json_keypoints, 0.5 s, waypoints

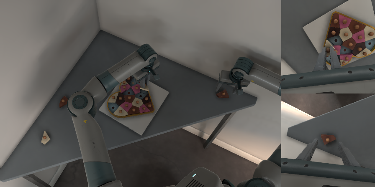R 591 -364 59, 10 -3 -99, 33 94 1, 74. L 681 28 74, 0 0 -100, -49 87 0, 13. Base. Camera 7 197 1374, 43 -10 -90, -17 -98 2
{"right": {"points": [578.7, -360.0, 178.7, 575.0, -407.8, 59.1, 606.3, -319.3, 59.6]}, "left": {"points": [681.3, 27.9, 193.7, 673.3, 42.2, 73.7, 689.5, 13.4, 73.7]}, "base": [0.0, 0.0, 0.000]}

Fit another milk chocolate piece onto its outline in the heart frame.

{"right": {"points": [579.5, -360.4, 168.0, 581.7, -392.5, 48.6, 601.7, -335.8, 48.8]}, "left": {"points": [681.4, 28.2, 183.1, 674.3, 40.9, 63.1, 688.6, 15.4, 63.1]}, "base": [0.0, 0.1, 0.000]}
